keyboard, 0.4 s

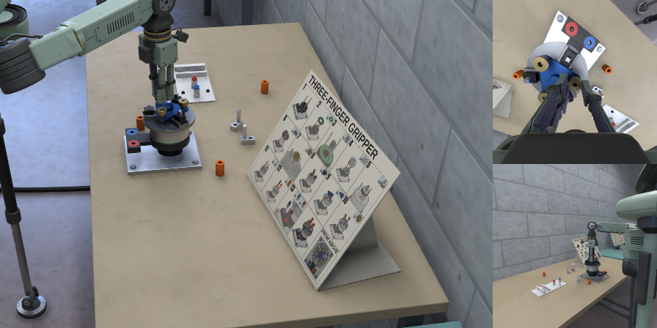R -182 980 1670, 1 100 1, -69 0 73, 23. Base. Camera 1139, 1 58 81, 100 -3 0

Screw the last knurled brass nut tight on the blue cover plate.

> e49 x8
